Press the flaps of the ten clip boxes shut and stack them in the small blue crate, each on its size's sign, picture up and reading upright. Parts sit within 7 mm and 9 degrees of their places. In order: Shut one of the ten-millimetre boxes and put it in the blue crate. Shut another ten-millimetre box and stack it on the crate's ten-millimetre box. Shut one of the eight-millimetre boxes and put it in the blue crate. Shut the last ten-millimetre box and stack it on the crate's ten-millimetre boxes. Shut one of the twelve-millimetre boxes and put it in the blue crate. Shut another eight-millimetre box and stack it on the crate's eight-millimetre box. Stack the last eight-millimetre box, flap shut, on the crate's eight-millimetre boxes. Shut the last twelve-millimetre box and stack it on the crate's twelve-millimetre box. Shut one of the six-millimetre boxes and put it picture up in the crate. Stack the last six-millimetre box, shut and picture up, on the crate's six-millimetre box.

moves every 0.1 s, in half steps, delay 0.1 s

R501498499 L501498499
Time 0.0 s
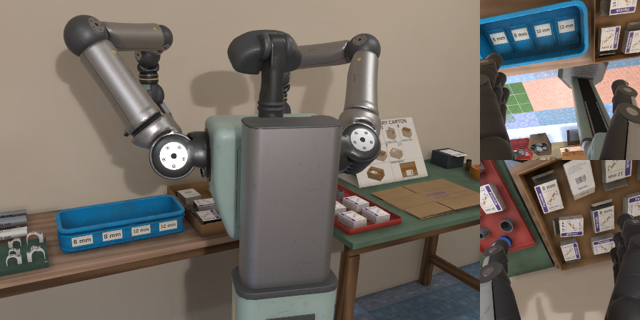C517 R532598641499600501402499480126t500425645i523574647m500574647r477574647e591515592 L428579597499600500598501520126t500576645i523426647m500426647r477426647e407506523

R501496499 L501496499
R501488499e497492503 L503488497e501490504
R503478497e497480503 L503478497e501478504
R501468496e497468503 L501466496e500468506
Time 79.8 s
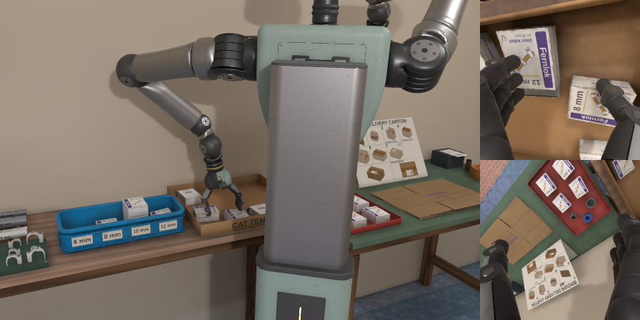C517 R613543645500600501402500520126t500425645i523574647m500574647r477574647e648460577 L483654613517598504404518477091t500555645i523446647m500446647r477446647e417533592

L497498517
L497498517
L497498517
L496498518
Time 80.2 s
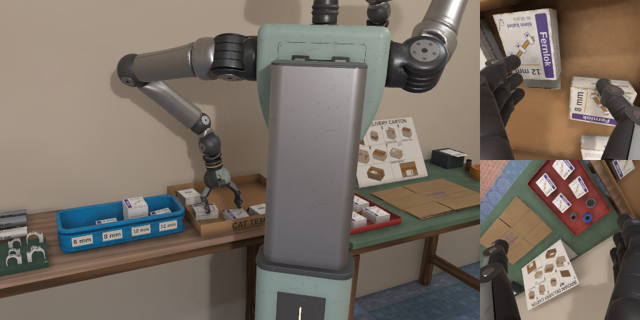C517 R613543645500600501402500520126t500425645i523574647m500574647r477574647e648460577 L482654617517598504404518477091t500555645i523446647m500446647r477446647e418533593

L496498518
L496496516
L489490512500500503500
L479484510499500507500
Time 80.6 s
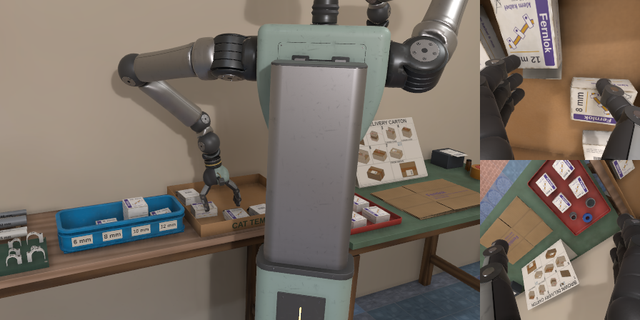C517 R613543645500600501402500520126t500425645i523574647m500574647r477574647e648460577 L481653621517598504404518477091t500555645i523446647m500446647r477446647e418533594

L468488516497500511500
L461494523497500514500
L457496528497500517500
L459496528497500514500
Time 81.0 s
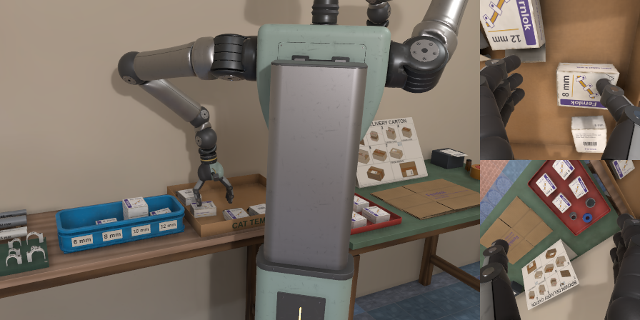C517 R613543645500600501402500520126t500425645i523574647m500574647r477574647e648460577 L473651625509600502403509477091t500555645i523446647m500446647r477446647e418531594

L465496525497500511500
L473498516499500510500
L486498506e506494511
hold
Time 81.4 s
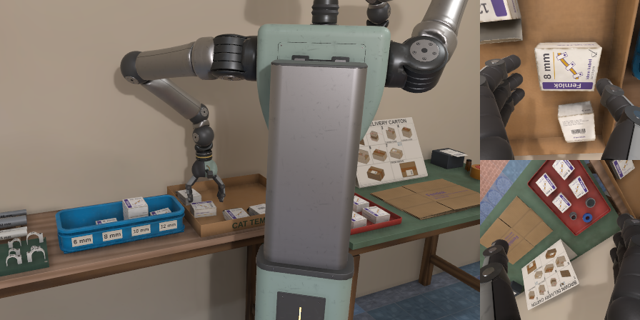C517 R613543645500600501402500520126t500425645i523574647m500574647r477574647e648460577 L465651630501600500403501477091t500555645i523446647m500446647r477446647e419531596

hold
hold
L498498493500490500500t500499500i500501500m500501500r500501500
L497502489500482500500
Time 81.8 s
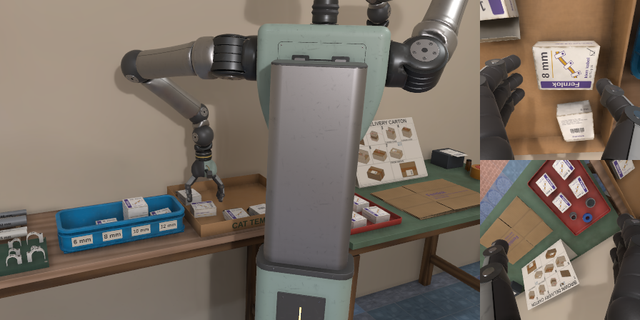C517 R613543645500600501402500520126t500425645i523574647m500574647r477574647e648460577 L465651630501600500403501476091t500555645i523446647m500446647r477446647e420530597

L497516489500486500500
L498530493
L501532496
L503526497t500499500i500502500m500502500r500502500
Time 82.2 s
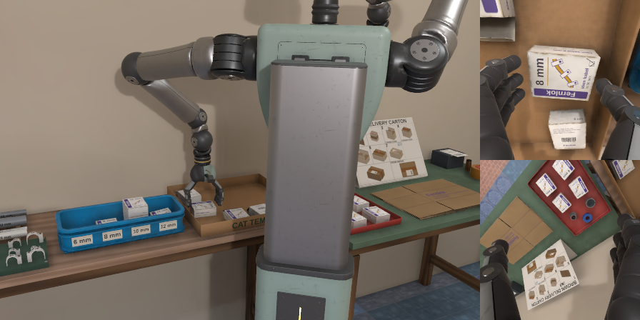C517 R613543645500600501402500520126t500425645i523574647m500574647r477574647e648460577 L464656628501600500405501468090t500554645i523447647m500447647r477447647e420532597

L501514499t500496500i500505500m500505500r500505500
L500504497501498499500
L499498496t500496500i500505500m500505500r500505500
Lt500497500i500505500m500505500r500505500
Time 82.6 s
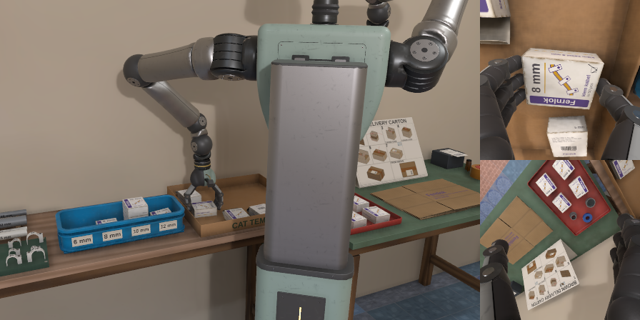C517 R613543645500600501402500520126t500425645i523574647m500574647r477574647e648460577 L464659628501600501405501467083t500552645i523451647m500451647r477451647e421533598

Lt500502500i500505500m500505500r500505500
Lt500500501i500501500m500501500r500501500
Lt500495500r500501500
Lt500490500i500501500m500501500r500501500
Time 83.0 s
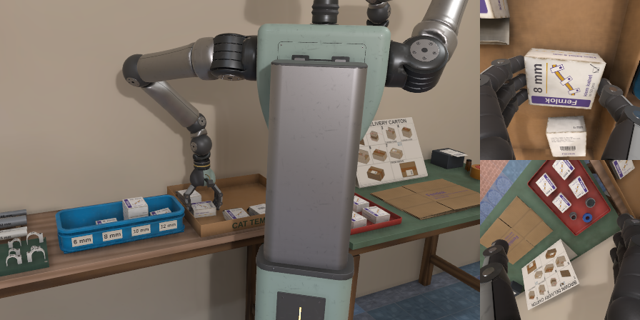C517 R613543645500600501402500520126t500425645i523574647m500574647r477574647e648460577 L464658628501600501405501467082t500554645i523453647m500453647r477453647e421533598

Lt500490500i500502500m500503500r500502500
Lt500489500i500506500m500507500r500505500
L501494499r500506500
L500478497
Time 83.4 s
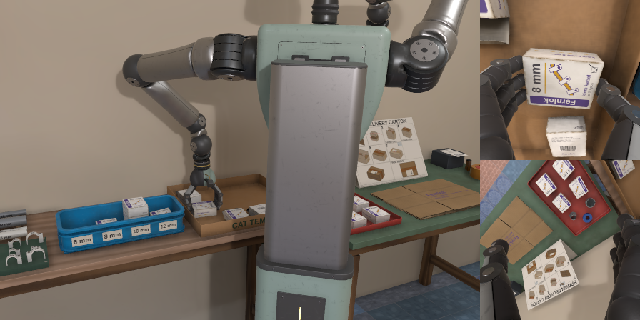C517 R613543645500600501402500520126t500425645i523574647m500574647r477574647e648460577 L464658628501600501405501467080t500550645i523453647m500453647r477453647e421533598

L500456497r500506500
L499424499500494500500
L496400496500484500500
L481390488499466501500
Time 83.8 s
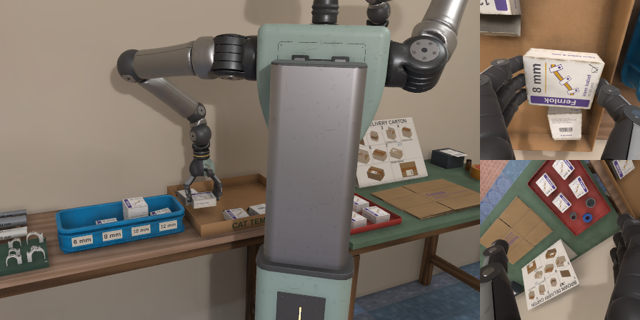C517 R613543645500600501402500520126t500425645i523574647m500574647r477574647e648460577 L464646628502600501407502464080t500551645i523453647m500453647r477453647e417530594

L460396475499450501500
L430432457499442501500
L404470441499438501500
L394492434499436501500e475484384
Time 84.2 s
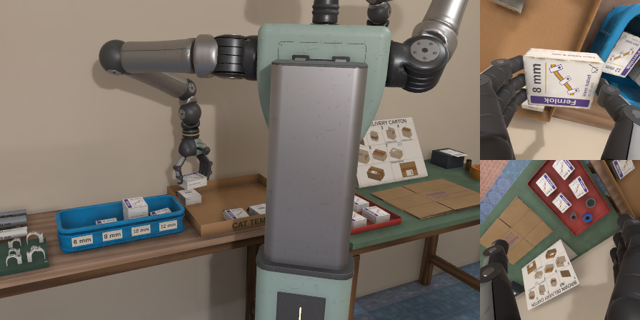C517 R613543645500600501402500520126t500425645i523574647m500574647r477574647e648460577 L452629621501600501427501432080t500551645i523453647m500453647r477453647e410522577

L393500435499436501500e485490389
L394502437499436501500e492490395
L394500437497436500500e500490405
L393500435497436500500
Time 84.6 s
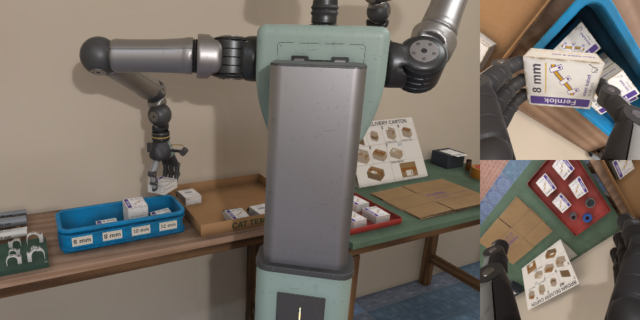C517 R613543645500600501402500520126t500425645i523574647m500574647r477574647e648460577 L428629606500600500468500405080t500551645i523453647m500453647r477453647e406519551

L394502437499440501500
L393502435499442501500
L394500434499446501500e512498442
L393500435500452500500
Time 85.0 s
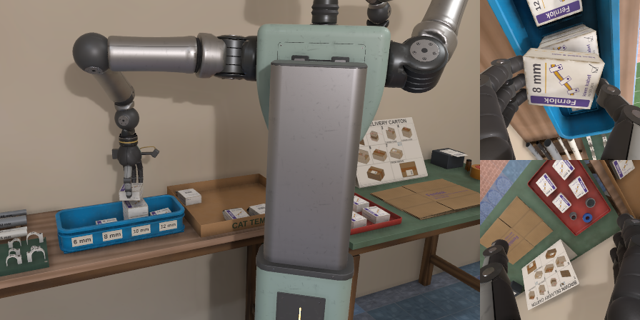C517 R613543645500600501402500521126t500425645i523574647m500574647r477574647e648460577 L405629592500600499514499401080t500551645i523453647m500453647r477453647e408516534

L404500444501460501500
L421500452500470503500
L446498464499482501500
L468498478500490500500
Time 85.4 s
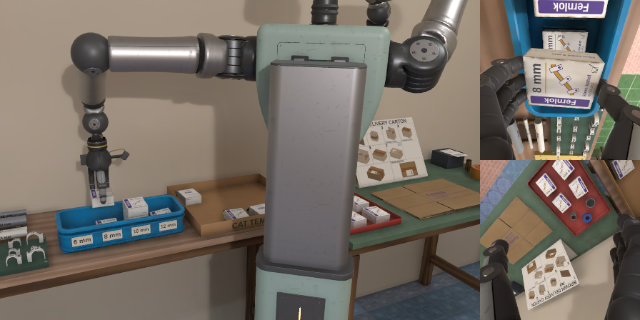C517 R613543645500600501402500520126t500425645i523574647m500574647r477574647e648460577 L386630580500600499540499408080t500551645i523453647m500453647r477453647e410516525

L484498488
L494498494
hold
hold
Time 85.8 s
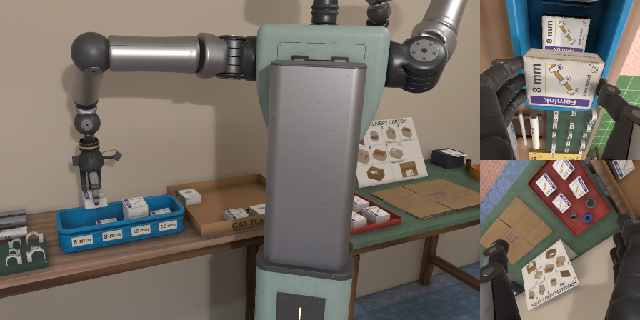C517 R613543645500600501402500520126t500425645i523574647m500574647r477574647e648460577 L382630578500600499543499410080t500551645i523453647m500453647r477453647e410516525

L520502502500500503500
L538510509503498503500e503514494
L541534512503498503500e497522503
L534558508e495530520
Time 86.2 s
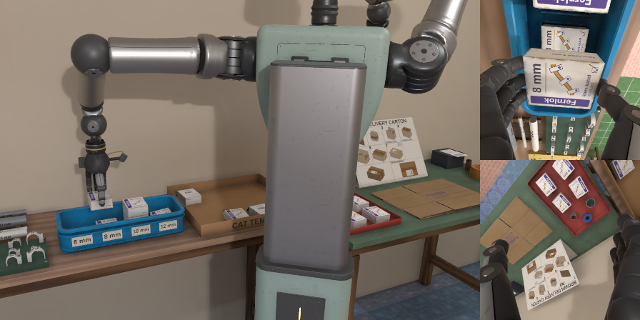C517 R613543645500600501402500520126t500425645i523574647m500574647r477574647e648460577 L387632579499600500544501410080t500551645i523453647m500453647r477453647e410517524

L520568505
L507564501t500493500i500504500m500505500r500504500
L501548499t500497500i500501500m500502500r500501500
L500528497t500501500i500499500m500499500r500499500
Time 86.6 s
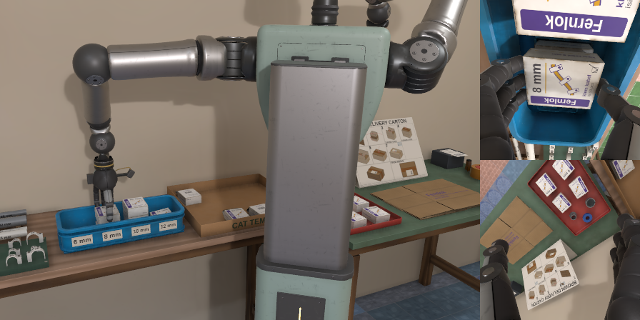C517 R613543645500600501402500520126t500425645i523574647m500574647r477574647e648460577 L391647581498600500544501410080t500551645i523453647m500453647r477453647e409522529

L501510496
Lt500501500i500499500m500499500r500499500
Lt500501500i500499500m500499500r500499500
Lt500503500i500497500m500497500r500497500
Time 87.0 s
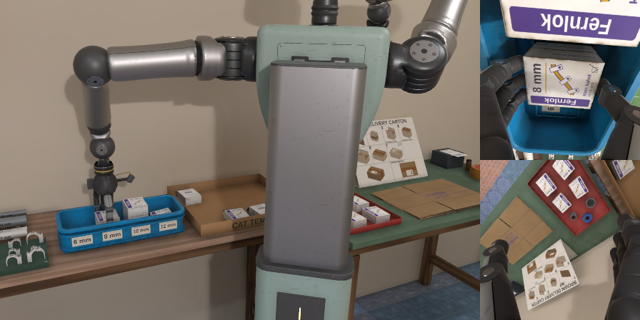C517 R613543645500600501402500520126t500425645i523574647m500574647r477574647e648460577 L390649580498600500544501410083t500553645i523452647m500452647r477452647e408524531

Lt500503500
Lt500502500i500497500m500497500r500497500
L501494499t500499500
L503476497
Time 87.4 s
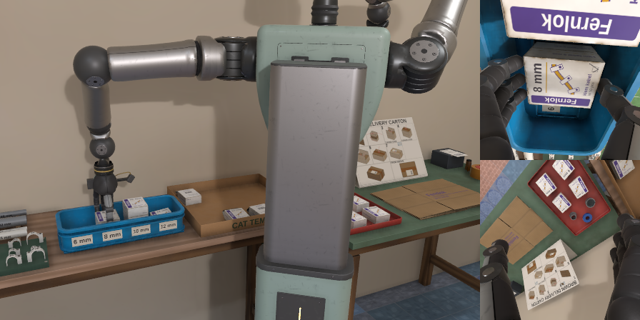C517 R613543645500600501402500520126t500425645i523574647m500574647r477574647e648460577 L390649581498600500544501410088t500555645i523449647m500449647r477449647e408524531

L504454496
L507424496
L517406503500502500500t500501500i500498500m500498500r500498500e511472460
L554428519500520500500t500504500i500495500m500495500r500495500
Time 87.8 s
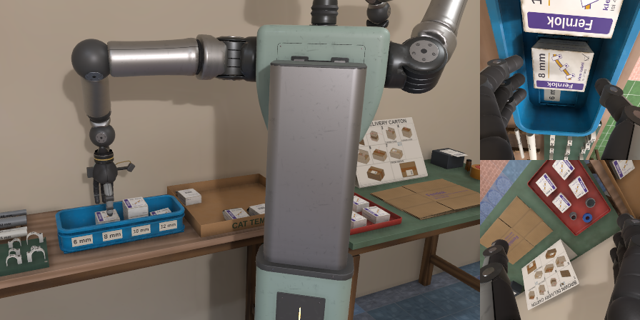C517 R613543645500600501402500520126t500425645i523574647m500574647r477574647e648460577 L391637581498600500543501410087t500554645i523449647m500449647r477449647e409520527

L594464535499538499500t500508500i500492500m500492500r500492500
L614488543497552500500t500511500i500490500m500489500r500490500
L617498546497560500500t500511500i500490500m500490500r500490500e484504560
L618500545497566500500e484508571
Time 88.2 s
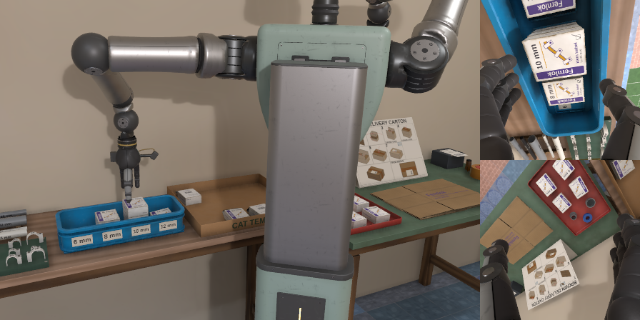C517 R613543645500600501402500521126t500425645i523574647m500574647r477574647e648460577 L411630589498600500513500401104t500561645i523440647m500440647r477440647e409516528

L615500542497570500500e486512584
L618500542497576500500t500501500
L618500542497580500500
L618500542497584500500
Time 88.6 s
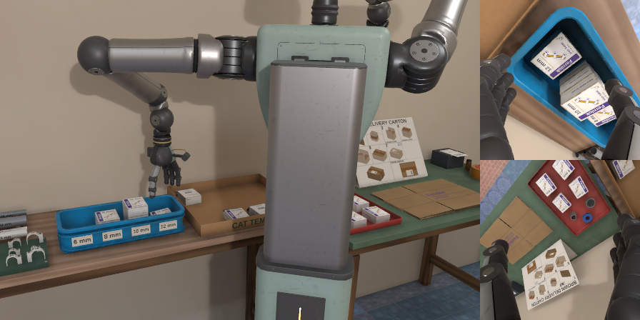C517 R613543645500600501402500520126t500425645i523574647m500574647r477574647e648460577 L436630600497600498459497409114t500567645i523435647m500435647r477435647e406519546

L618500545499588501500
L614500543500586503500
L618500542499588504500
L615500542499588504500e563518650
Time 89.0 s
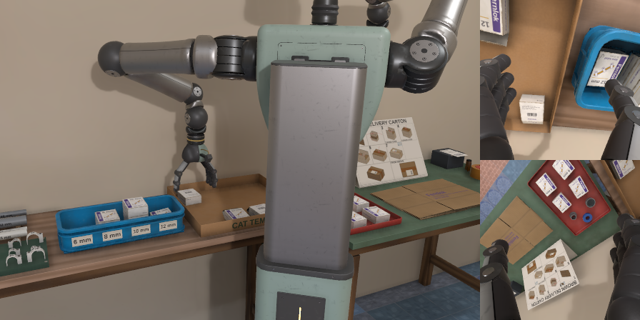C517 R613543645500600501402500520126t500425645i523574647m500574647r477574647e648460577 L461631611495600499412495454114t500567645i523435647m500435647r477435647e409523576

L618500542500590503500
L617498543500586503500
L615500542500584503500
L615500542503582503500
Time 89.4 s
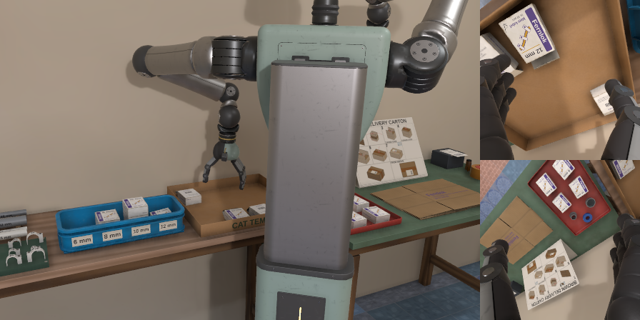C517 R613543645500600501402500520126t500425645i523574647m500574647r477574647e648460577 L487631622492600502402492519114t500567645i523435647m500435647r477435647e426527607

L615500542503578503500e608506587
L615500542503572503500e610500576
L617500543504568501500e610500562
L612502542503560500500e603504546
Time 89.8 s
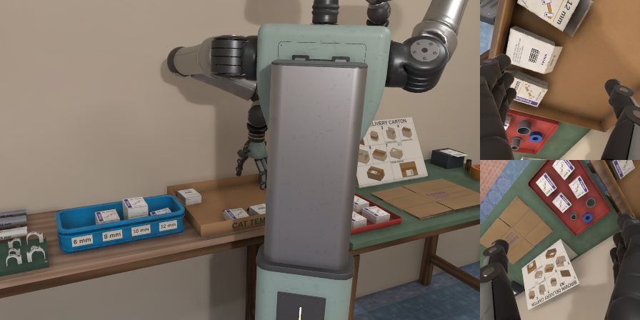C517 R613543645500600501402500520126t500425645i523574647m500574647r477574647e648460577 L512632633493599508429490570114t500567645i523435647m500435647r477435647e450529626

L610508542503552500500e600504538
L590534534503538500500e585522524
L561560523501522499500e562538510
L530560509501510499500
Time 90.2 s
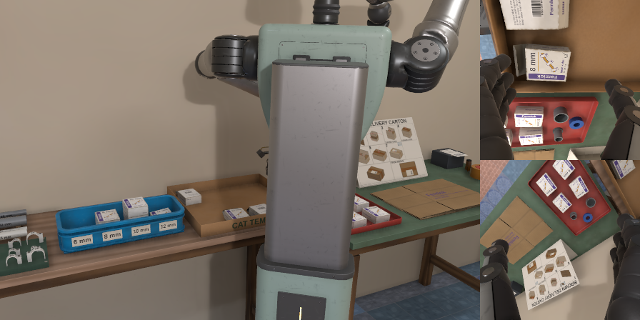C517 R614543645500600501402500520126t500425645i523574647m500574647r477574647e648460577 L534637642496599511458489590114t500567645i523435647m500435647r477435647e472531635

L506544500
L497522497
hold
hold
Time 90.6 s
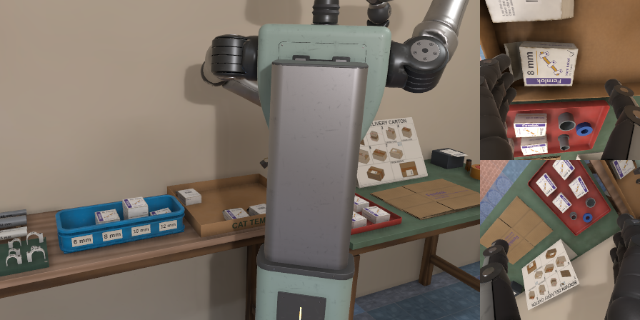C517 R614543645500600501402500520126t500425645i523574647m500574647r477574647e648460577 L536646643496599511460488591114t500567645i523435647m500435647r477435647e477537635

hold
hold
hold
L499498499
L496498499
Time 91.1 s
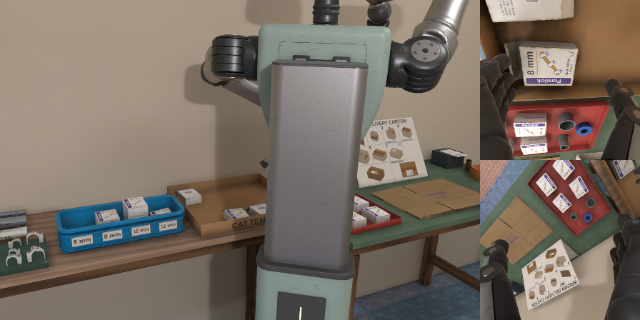C517 R614543645500600501402499520126t500425645i523574647m500574647r477574647e648460577 L536646643496599511460488591114t500567645i523435647m500435647r477435647e477537635

hold
hold
hold
L503510503500500503500
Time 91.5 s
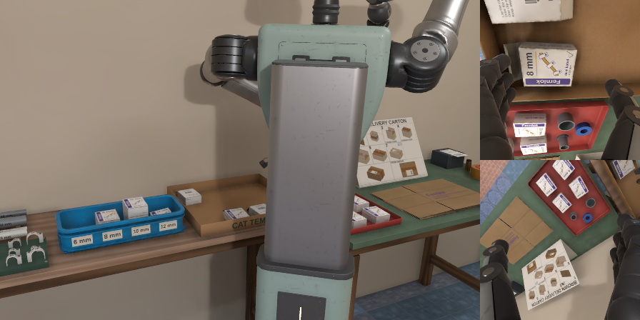C517 R614543645500600501402500520126t500425645i523574647m500574647r477574647e648460577 L536646643496599511460488591114t500567645i523435647m500435647r477435647e476537635

L504520507500498506500
L504524504
L500526500
L500522497
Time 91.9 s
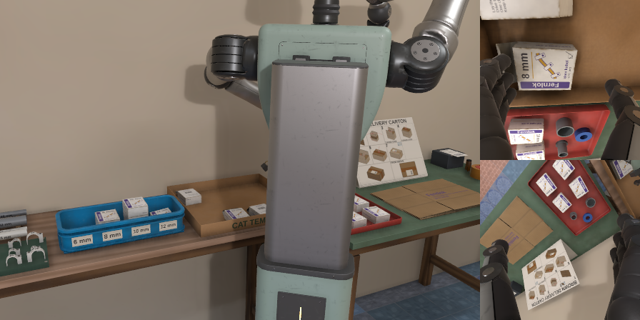C517 R614543645500600501402499520126t500425645i523574647m500574647r477574647e648460577 L536650644494599511460487591114t500567645i523435647m500435647r477435647e480539635

L500514497
L499508499
L499502501
L495498511
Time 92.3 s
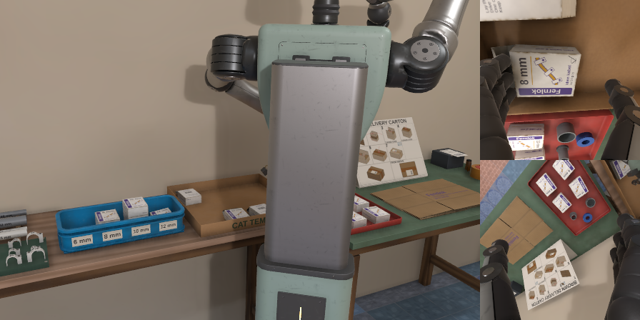C517 R614543645500600501402500520126t500425645i523574647m500574647r477574647e648460577 L536653644494599511460487591114t500567645i523435647m500435647r477435647e480542634

L492496517
L497490503497500497500
L505484483494500497500
L511484469491500497500
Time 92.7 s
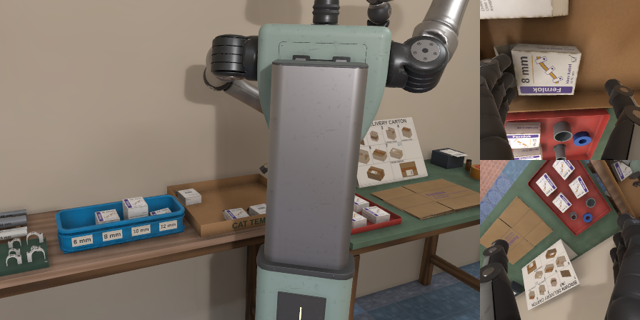C517 R614543645500600501402499520126t500425645i523574647m500574647r477574647e648460577 L536652646495599510460489591114t500567645i523435647m500435647r477435647e479541634

L512490467490500496500
L507496479
L503498491
hold
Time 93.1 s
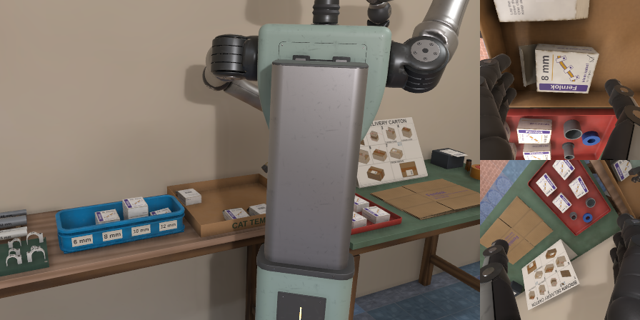C517 R614543645500600501402499520126t500425645i523574647m500574647r477574647e648460577 L538651641497600505459494591114t500567645i523435647m500435647r477435647e478541634

hold
L501516499499500499500t500499500i500501500m500501500r500501500
L503534497
L501540496
L501536499t500498500i500501500r500501500
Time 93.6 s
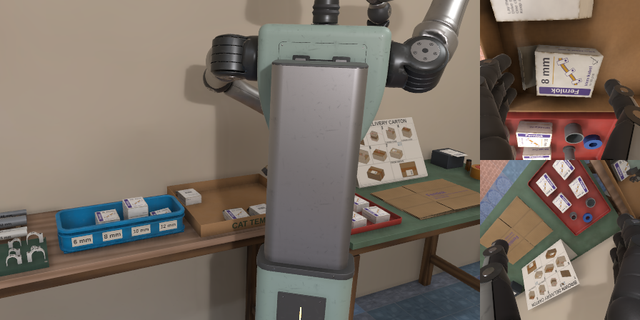C517 R614543645500600501402500520126t500425645i523574647m500574647r477574647e648460577 L538655641497600504459495591113t500566645i523435647m500436647r477436647e479543634

L499522499t500495500i500504500m500504500r500504500
L500504500t500492500i500508500m500507500r500508500
L499498501499500499500t500490500i500510500m500510500r500510500
L499496501496500499500t500493500i500511500m500511500r500511500
